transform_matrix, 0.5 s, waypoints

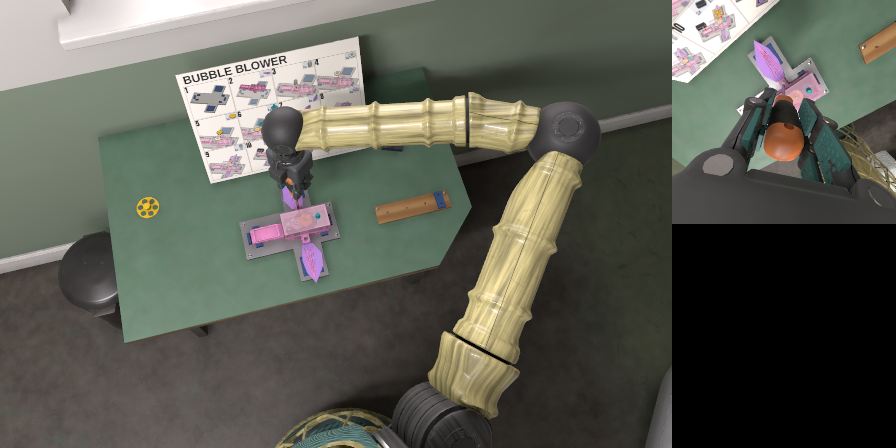R 641 -332 948, 0 0 -100, -96 -26 0, 30. Base. Camera 155 -78 2141, 28 -21 -94, -61 -79 0
matrix: 0.265 -0.964 0.000 0.641 -0.964 -0.265 -0.002 -0.332 0.002 0.000 -1.000 0.948; gripper: 0.030
base: 0.000 0.000 0.000

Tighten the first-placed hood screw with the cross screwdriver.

matrix: 0.957 -0.290 0.001 0.639 -0.290 -0.957 0.000 -0.337 0.001 0.000 -1.000 0.948; gripper: 0.020
